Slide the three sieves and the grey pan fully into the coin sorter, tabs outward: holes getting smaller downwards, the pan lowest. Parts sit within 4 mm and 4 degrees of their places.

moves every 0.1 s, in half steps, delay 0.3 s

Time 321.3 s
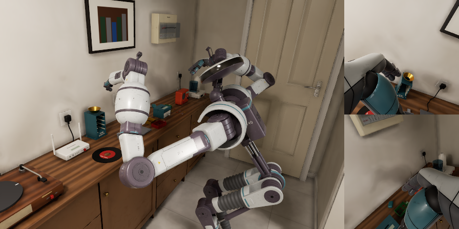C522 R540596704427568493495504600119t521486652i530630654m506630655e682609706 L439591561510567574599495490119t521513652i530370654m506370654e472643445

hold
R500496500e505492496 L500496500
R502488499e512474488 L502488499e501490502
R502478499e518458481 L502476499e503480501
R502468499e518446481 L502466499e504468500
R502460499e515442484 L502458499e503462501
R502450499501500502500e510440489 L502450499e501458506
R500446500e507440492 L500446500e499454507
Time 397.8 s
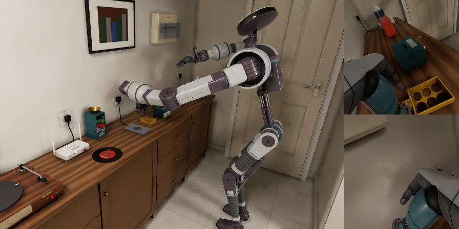C522 R518605804418557491489500599021t522529654i523587655m509554592e674552808 L449679691515598491447500415021t521471653i522413655m508446593e502617599

hold
hold
hold
L498514496
L495530494
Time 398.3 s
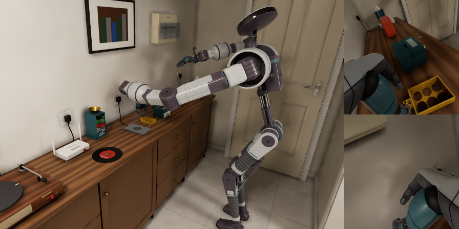C522 R518605804418557491489500599021t522529654i523587655m509554592e674552808 L448679691515598491447500415021t521471653i522413655m508446593e502617600

L495538494
L496534495
L498528496
L501524497
L502514499
hold
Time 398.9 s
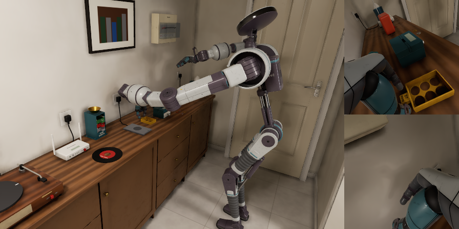C522 R518605804418557491489500599021t522529654i523587655m509554592e674552808 L447685690515598491447500415021t521471653i522413655m508446593e503619601

hold
Lt500499500i500503500
Lt500495500i501506500
Li501506500
Lt500496500i501506500
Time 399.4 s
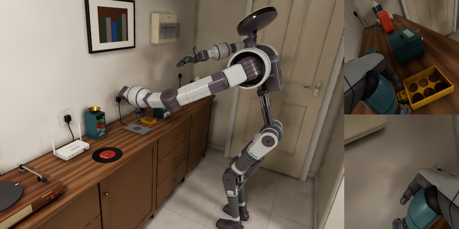C522 R518605804418557491489500599021t522529654i523587655m509554592e674552808 L448689689515598491447500415021t521471653i522413655m508446593e503620602

Lt500496500i501506500
Li501506500
Lt499496500i500506500
Lt500496500i500506500
Lt500497500i500504499
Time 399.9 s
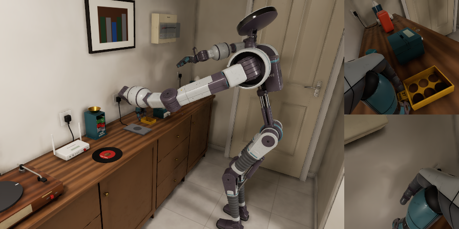C522 R518605804418557491489500599021t522529654i523587655m509554592e674552808 L448689689515598491447500415011t522465653i524422655m508446593e503620602

Lt501491497i502510496m500500497
Lt502484495i503516494m500501496
Lt502483495i503517494
Lt502482495m500500496
Lm500500496
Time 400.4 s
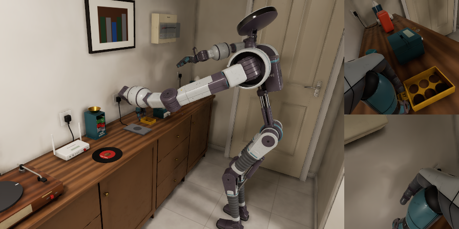C522 R518605804418557491489500599021t522529654i523587655m509554592e674552808 L448689689515598491447500415007t521463653i524426655m508446591e503620602

Lm500500496
Lm500500496
hold
L500496500m500500496
L500472500
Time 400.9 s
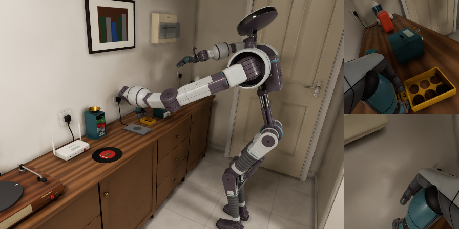C522 R518605804418557491489500599021t522529654i523587655m509554592e674552808 L448689689515598491447500415006t521463653i524426655m508446585e503620602

L498446496500498500500m500499497
L496430486500490500500e489480457
L495434476500480500500e493484437
L492454464500470500500t503483495m500499499e500496423
L491476458501464497500e509506419
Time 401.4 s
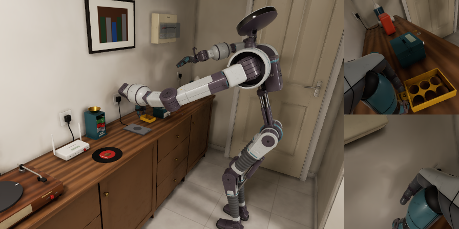C522 R518605804418557491489500599021t522529654i523587655m509554592e674552808 L447681689515599491448500415006t521462653i524426655m508446580e503619600

L492492453501462497500e514510416
L491490456502460499500
L491488456502460499500
L492490455502462499500
L492490455502462499500
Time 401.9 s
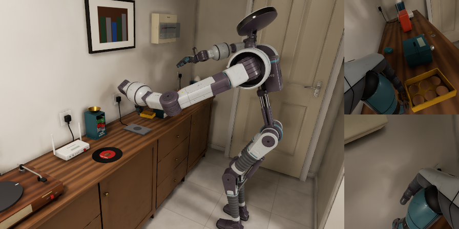C522 R518605804418557491489500599021t522529654i523587655m509554592e674552808 L445673680517598495474499403007t521462653i524426655m508444579e503618581

L492490455502460499500
L491490456502460499500
L492490455500462500500
L492490455500462500500
L492490455500462500500e522480434
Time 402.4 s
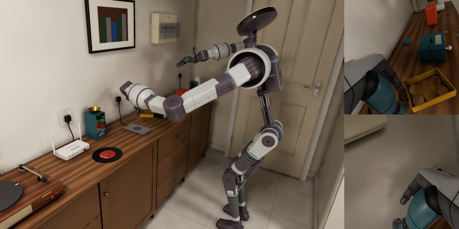C522 R518605804418557491489500599021t522529654i523587655m509554592e674552808 L443670668518598502510500401007t521462653i524426655m508444579e508618561

L492490455502462499500
L492490455502462499500
L492492455500460500500
L492490455500460500500
L493488457501462502500t504483495
